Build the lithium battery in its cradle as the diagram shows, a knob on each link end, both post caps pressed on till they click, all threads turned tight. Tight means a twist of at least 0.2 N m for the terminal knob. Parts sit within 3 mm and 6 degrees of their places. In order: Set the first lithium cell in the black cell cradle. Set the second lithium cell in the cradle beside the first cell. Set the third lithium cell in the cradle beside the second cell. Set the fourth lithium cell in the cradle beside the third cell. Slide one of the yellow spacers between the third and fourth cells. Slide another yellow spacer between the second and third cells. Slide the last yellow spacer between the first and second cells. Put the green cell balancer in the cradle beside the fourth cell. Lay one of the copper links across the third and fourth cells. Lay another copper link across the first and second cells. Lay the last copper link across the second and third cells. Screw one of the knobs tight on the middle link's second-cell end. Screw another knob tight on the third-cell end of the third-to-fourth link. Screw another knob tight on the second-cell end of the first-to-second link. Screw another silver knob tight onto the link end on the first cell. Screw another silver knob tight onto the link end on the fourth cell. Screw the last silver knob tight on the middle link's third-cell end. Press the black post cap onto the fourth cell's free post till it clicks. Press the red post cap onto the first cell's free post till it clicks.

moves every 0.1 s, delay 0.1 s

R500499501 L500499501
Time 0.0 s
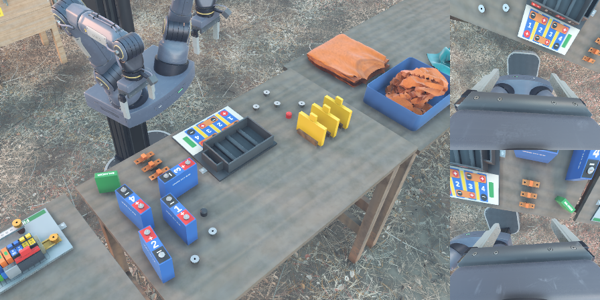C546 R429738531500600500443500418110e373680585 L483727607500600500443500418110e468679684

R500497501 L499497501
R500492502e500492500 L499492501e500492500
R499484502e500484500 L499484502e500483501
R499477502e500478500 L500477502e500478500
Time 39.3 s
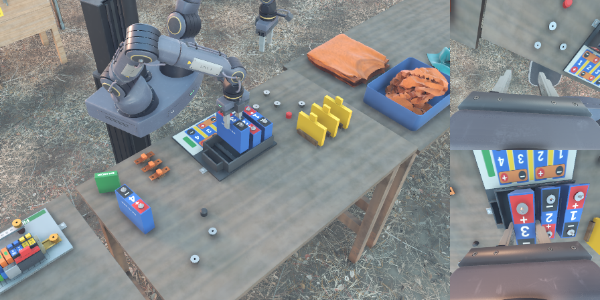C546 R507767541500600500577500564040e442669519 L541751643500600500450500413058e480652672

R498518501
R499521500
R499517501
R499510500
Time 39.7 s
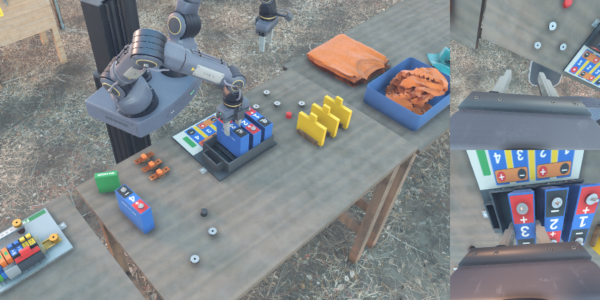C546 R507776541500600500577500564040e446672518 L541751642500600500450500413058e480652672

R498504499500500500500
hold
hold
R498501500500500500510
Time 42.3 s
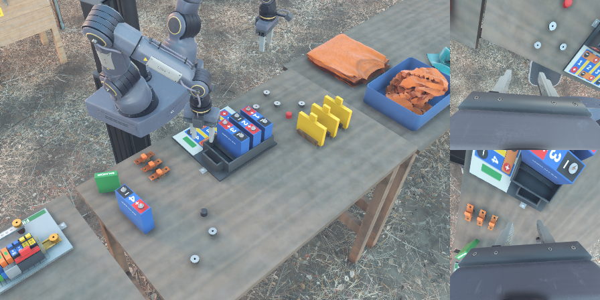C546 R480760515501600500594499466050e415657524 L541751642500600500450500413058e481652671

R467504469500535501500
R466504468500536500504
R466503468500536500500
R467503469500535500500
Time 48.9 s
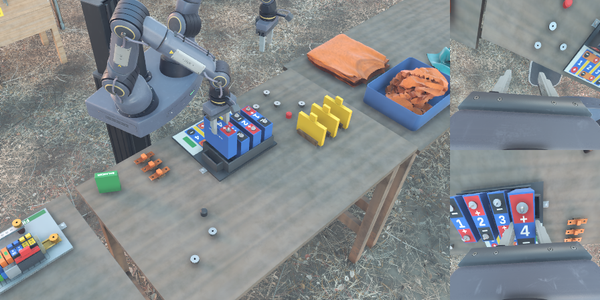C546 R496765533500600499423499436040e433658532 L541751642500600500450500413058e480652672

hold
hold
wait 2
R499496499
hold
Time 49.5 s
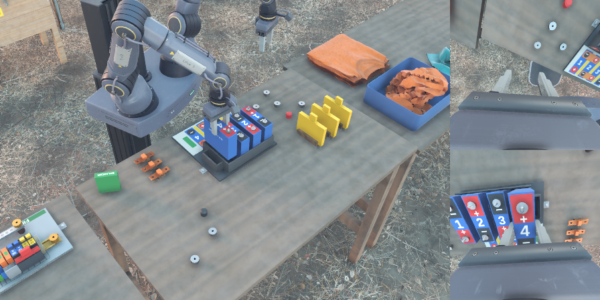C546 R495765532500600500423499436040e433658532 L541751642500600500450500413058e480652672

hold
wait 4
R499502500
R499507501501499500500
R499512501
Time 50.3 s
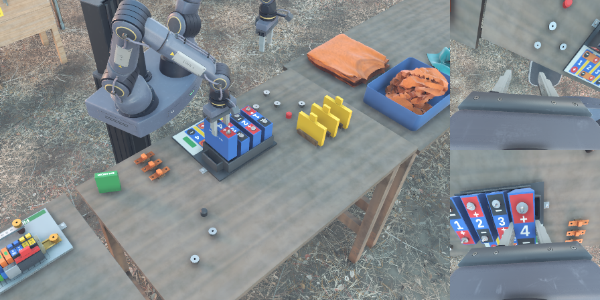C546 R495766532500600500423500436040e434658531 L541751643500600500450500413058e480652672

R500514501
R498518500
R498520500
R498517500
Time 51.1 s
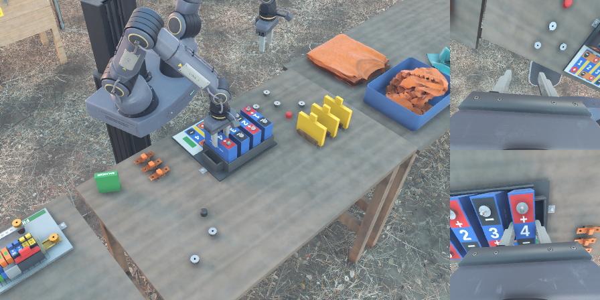C546 R496779532500600500424500435040e442663529 L541751643500600500450500413058e480652672

R498501500500500500510
R498501500500500500507
hold
hold
hold
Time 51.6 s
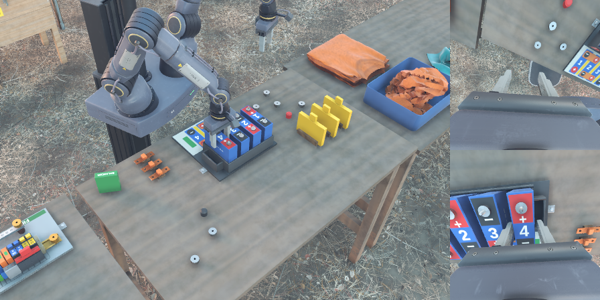C546 R495779532500600501424500435049e443663529 L541751643500600500450500413058e481652671

hold
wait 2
R499489500
R499478500
R499465500
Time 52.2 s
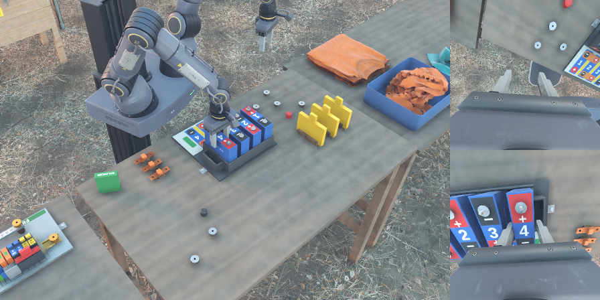C546 R495778532500600500424500435047e442662529 L541751642500600500450500413058e481652671

R500459500
R500463500
R499473500
R499487500
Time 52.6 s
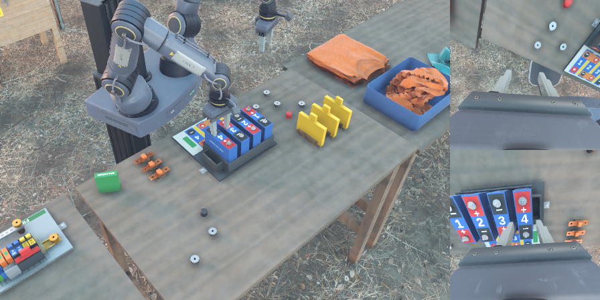C546 R496763532500600500424500435047e433658532 L541751643500600500450500413058e481652671

hold
hold
hold
hold
B500500497
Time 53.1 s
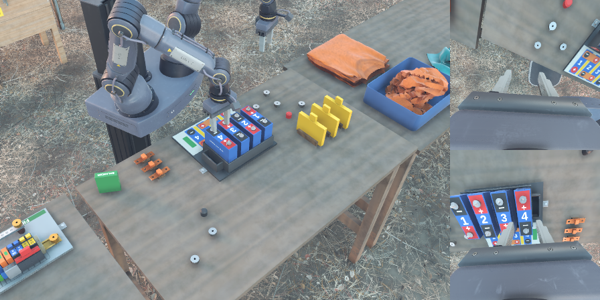C546 R496760532500600500424500435047e431657532 L541751643500600500450500413058e481652671

B500500489
B500500477
R498499500 B500500464
B500500451
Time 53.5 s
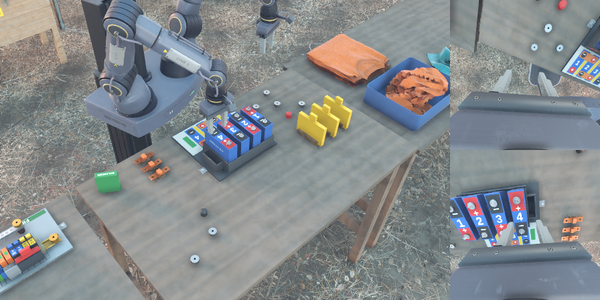C546 R490760528500600500420500440047e426657532 L543751635500600500445500416058e484652668

B500500442
B500500433
B500500427
B500500424
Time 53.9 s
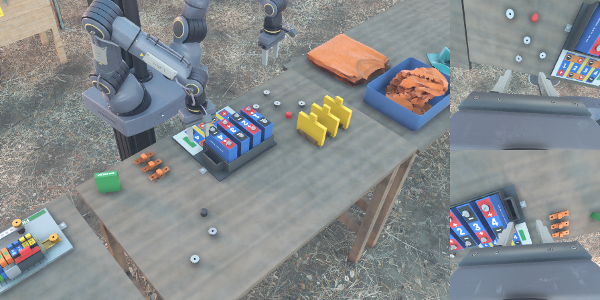C546 R475760517500600500411500454047e414657532 L544751615500600500432500426058e490652658

B499500421
B499499419
B500499424
B500500429
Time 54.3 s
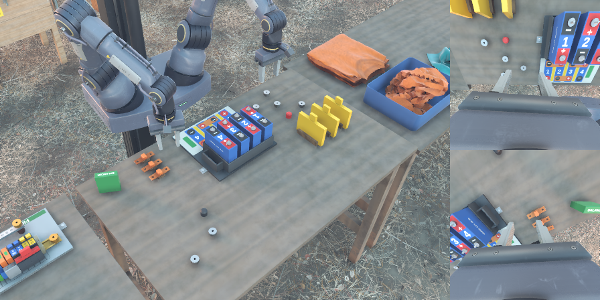C546 R450760508500600500403500475047e395657535 L540751587500600500417500444058e498652641

B500500434
B500500442
B500500452
B500500464
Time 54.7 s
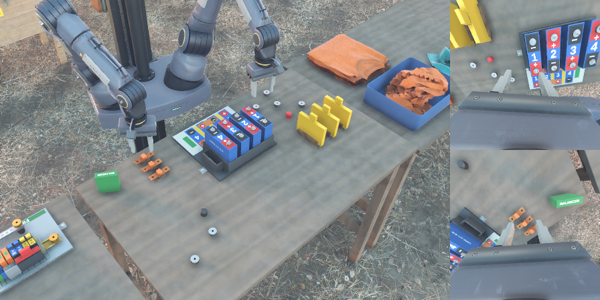C546 R430760504500600500400500493047e379657541 L533751565500600500408501460058e501652626

B500500477
B500500489
hold
hold
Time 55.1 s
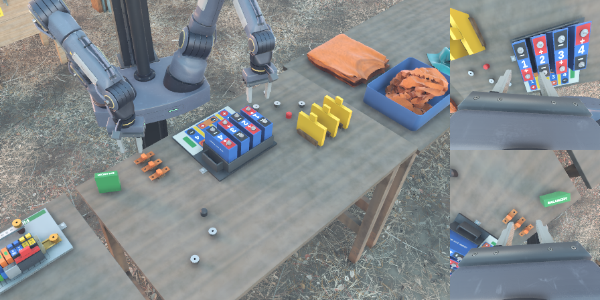C546 R423760503500600500400500499047e374657545 L529751558500600500406501465058e501652620

R490498500 L510503502500498500497
R479496500500500500503 L522506502500496500492
R467493499 L535510503500493501500
R458492498500500500506 L545513503499491500487
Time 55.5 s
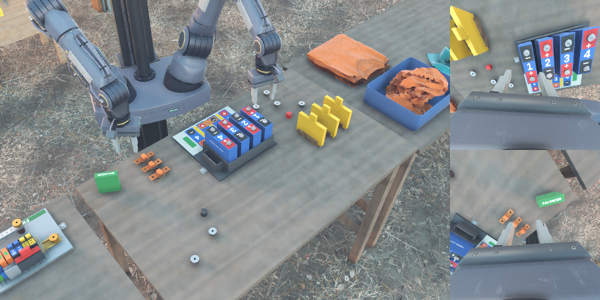C546 R418759503500600500400500499047e371656546 L536753559500600500408500462054e502652617

R451491498 L552516504500490500500
R450491498 L552515504500490500495
R451490498 L553515504500490499500
R451490498499500501504 L553515504499490499495
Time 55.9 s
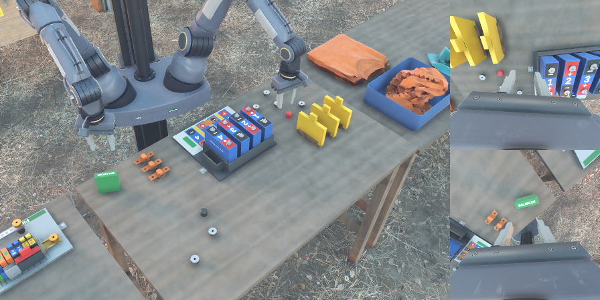C546 R398756502501600501400501499053e361654554 L557759560499600500414499449040e509656606

R452491498 L551515504499491499500
R455492499 L548514504500491499497
R464493499 L539511503500492499500
R476495499 L527508502500495500500
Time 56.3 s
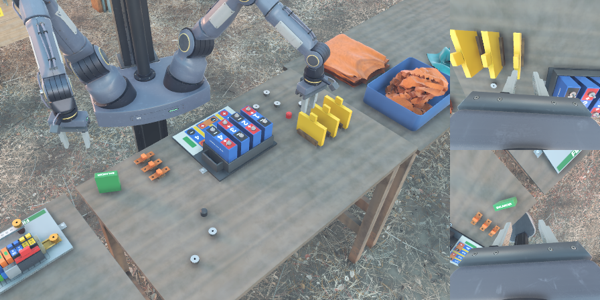C546 R379752501500600500400500499057e355653563 L578766561500600500422500438032e520665597

R487497500 L513506501500497500500
L504505501
hold
L499500501
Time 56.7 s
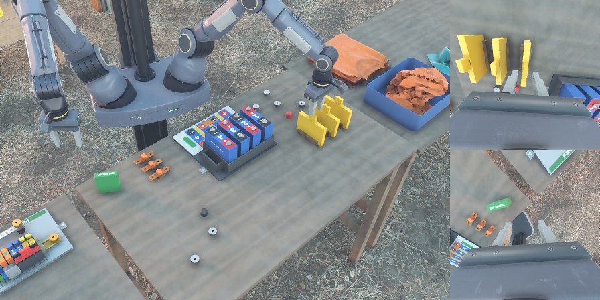C546 R375751501500600500400500499057e353653565 L584769562499600500424500434032e524670594

hold
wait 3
L498499500
hold
hold
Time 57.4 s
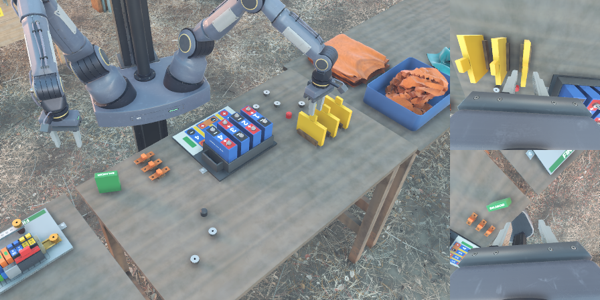C546 R375751501500600500400500499057e353653565 L583769561500600500424500435032e524670594

hold
L498508501499501499500
L497516501
L498521501
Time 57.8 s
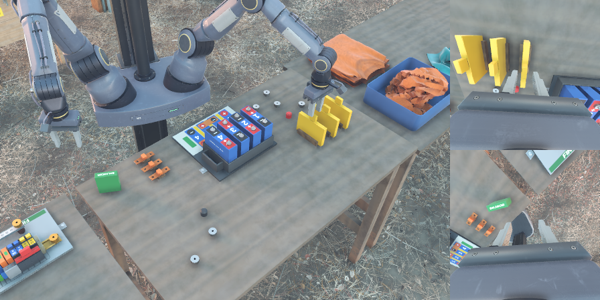C546 R375751501500600500400500499057e353653565 L583772561500600500424500435032e525671593

L499518501
L499511501
L499503501
hold
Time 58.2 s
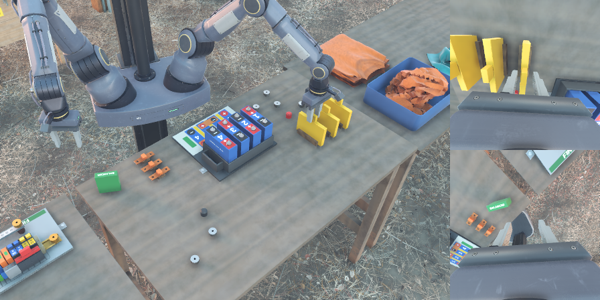C546 R375751501500600500400500499057e353653565 L583777561500600500424500435032e526673592

L499499501500500500468
hold
hold
hold
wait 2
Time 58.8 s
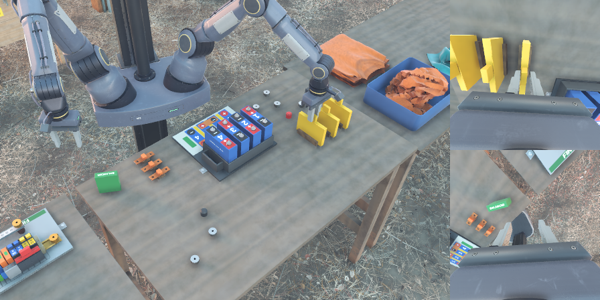C546 R375751501500600500400500499057e353653565 L583777562500600500424500435013e526673592

hold
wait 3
L499487501
L499474501
L498459500
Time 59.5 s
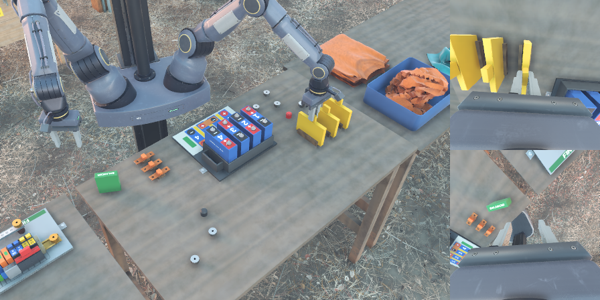C546 R375751501500600500400500499057e353653565 L582776562500600500424500435011e526672592

L494450500
L487446497
L479449495
L468456491
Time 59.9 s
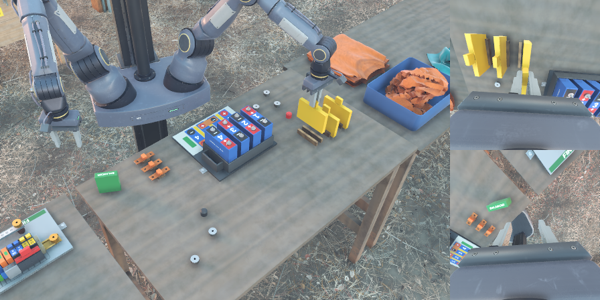C546 R375751501500600500400500499057e353653565 L580757561501600499424500435011e519665598

L460466489
L452475486
L448483486
L447490485
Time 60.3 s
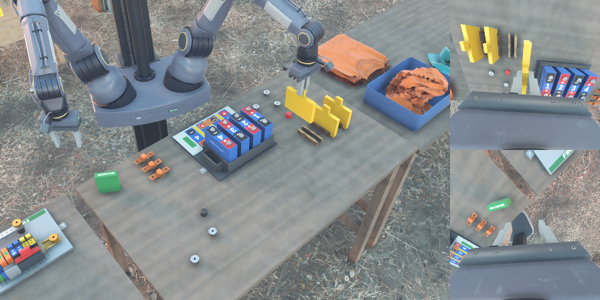C546 R375751501500600500400500499057e353653565 L564742556501600500424500435011e509657606

L447494484
L446496484
L446495485
L445495485
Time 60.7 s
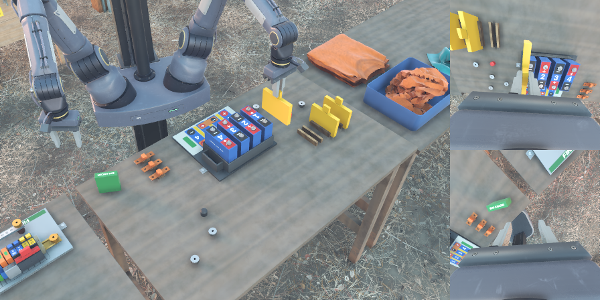C546 R375751501500600500400500499057e353653565 L539739549501600500424500435011e502652613

L447495485
L447495484
L446496484
L450503486
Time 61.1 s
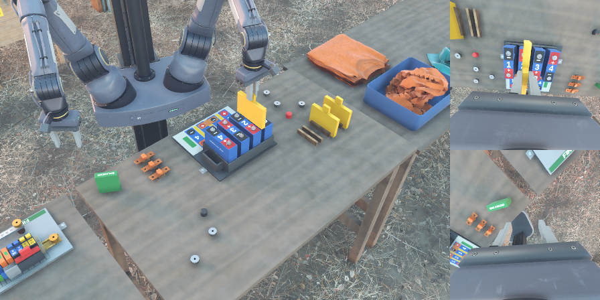C546 R375751501500600500400500499057e353653565 L520737543501600500424501435011e500652614

L455511488
L470518492
L486520497
L497513500
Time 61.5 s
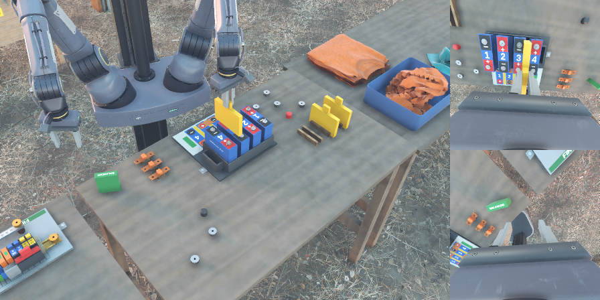C546 R375751501500600500400500499057e353653565 L502741537501600500424501435011e497651609

hold
hold
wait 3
L501500501
hold
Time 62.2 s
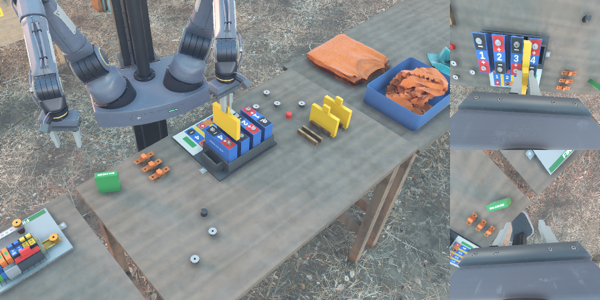C546 R375751501500600500400500499057e353653565 L501745537500600500424500435011e497651608

hold
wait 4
L502505501
L503510500
L502513500
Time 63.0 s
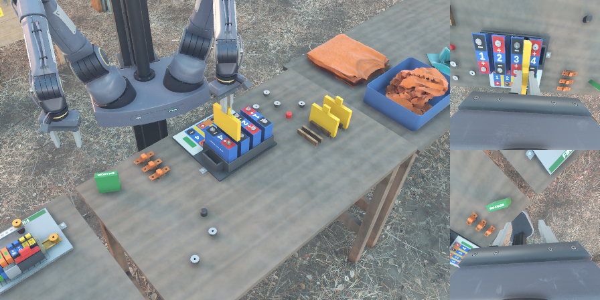C546 R375751501500600500400500499057e353653565 L502747537500600500424500435011e497652607

L500514501500501500500
L500521502
L500527501
L500532501
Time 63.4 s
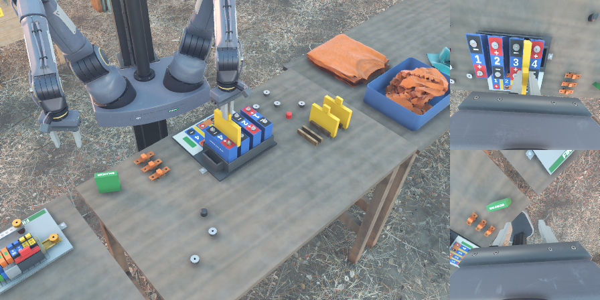C546 R375751501500600500400500499057e353653565 L502754537500600500423500436011e498652603

L500533501500500500500
L500532501
L500527501
L500519501
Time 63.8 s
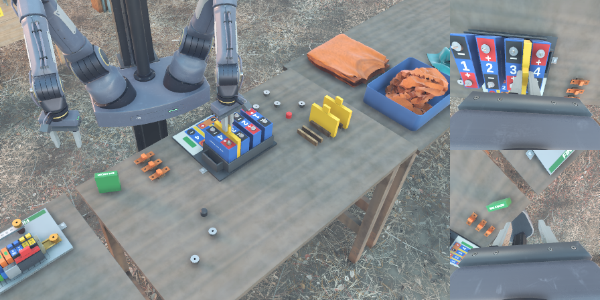C546 R375751501500600500400500499057e353653565 L502768537500600500423500436011e498655594

L500513502e497503489
L500506501
hold
hold
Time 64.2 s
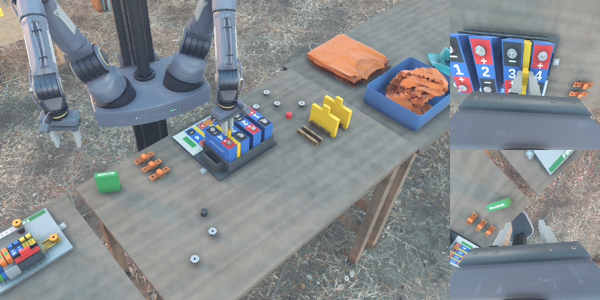C546 R375751501500600500400500499057e353652565 L502772537500600500423500436011e498656590

hold
L500504502500500500513
hold
hold
hold
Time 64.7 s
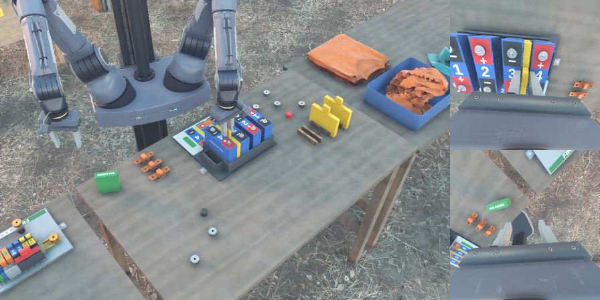C546 R375751501500600500400500499057e354653565 L502773537500600500423500436023e498656590

R500499501 L500501501
hold
hold
hold
L500489501
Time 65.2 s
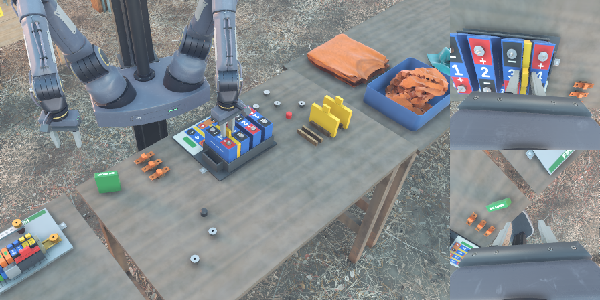C546 R375751501500600500400500499057e353653565 L502773537500600500423500436024e498656590

L501476501
L506461503
L514455507
L529467513
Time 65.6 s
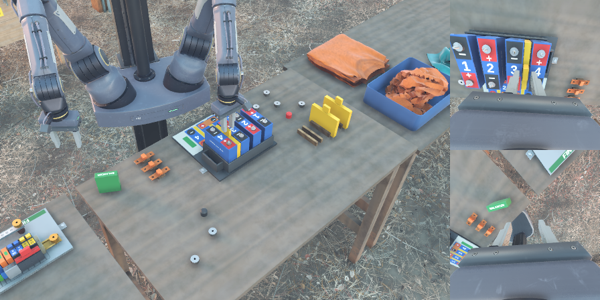C546 R375751501500600500400500499057e353653565 L503762537500600500423500436024e498653600

L544484518500500500503
L552499521
L553505521
L552507521
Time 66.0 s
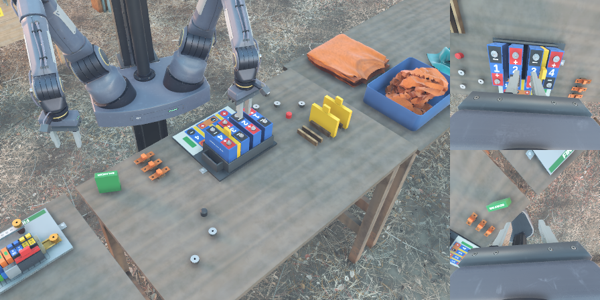C546 R375751501500600500400500499057e353653565 L519756543500600500423500436026e501653606

L553508521
L552508521
L552508521
L553507522
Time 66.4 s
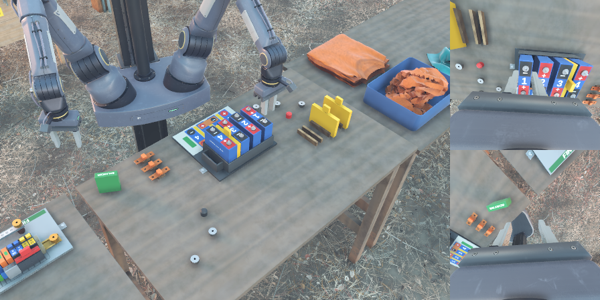C546 R375751501500600500400500499057e353653565 L541759552500600500423500436027e506655606

L553507522500499500503
L553507521
L552507521
L551507520
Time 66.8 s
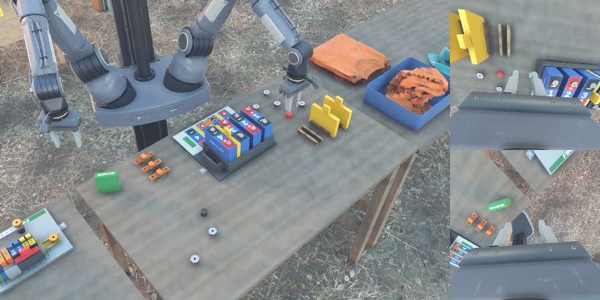C546 R375751501500600500400500499057e353653565 L563762560499600500424499435027e514660602

L553508521
L551507520
L550507521
L539505517
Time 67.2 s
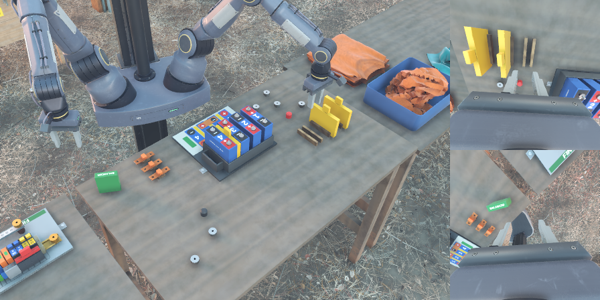C546 R375751501500600500400500499057e353653565 L585766568499600500424499435030e525668599

L526504511
L513503506
L504504502
hold
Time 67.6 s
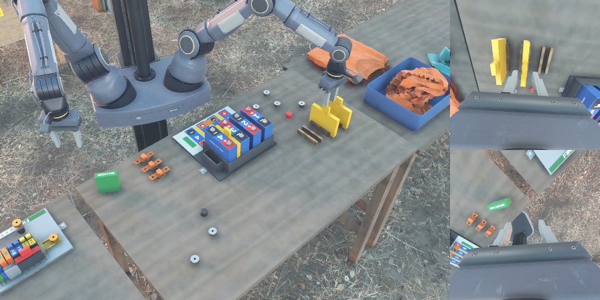C546 R375751501500600500400500499057e353653565 L598768574499600500424499435030e532676598

hold
hold
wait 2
L498499500
hold
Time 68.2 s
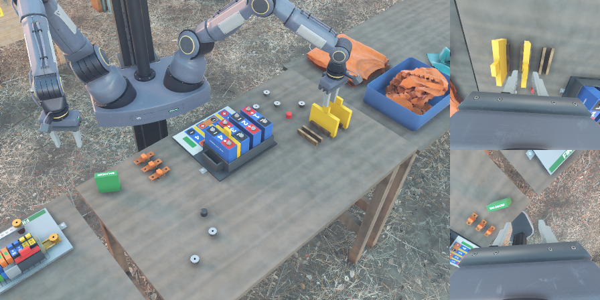C546 R375751501500600500400500499057e353653565 L598769573500600500424500435030e532676598

L498499500
hold
hold
L498507503
